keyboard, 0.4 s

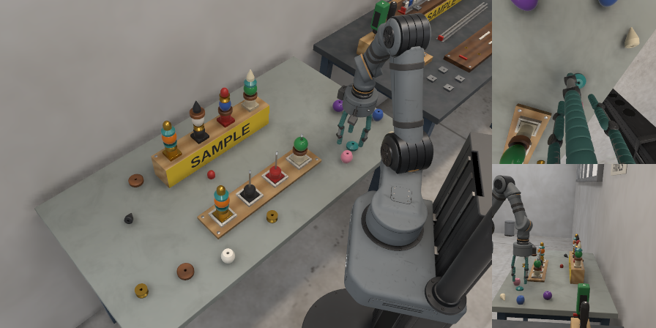R 348 1123 1074, 0 100 0, 94 0 35, 65. Base. Camera 2027, 0 76 65, 100 0 0

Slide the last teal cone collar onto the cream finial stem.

> d2 f34 w2 x2
